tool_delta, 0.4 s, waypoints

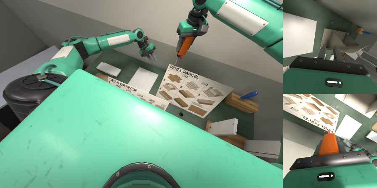R 223 352 439, 0 100 -1, -99 0 -16, 42. L 96 553 544, 58 76 -28, 72 -65 -27, 26. Base. Head 28 65. Camera 773, 0 91 42, 100 0 0

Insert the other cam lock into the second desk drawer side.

R500500499500500500490 L508487525496510420500 B500500500 E501500
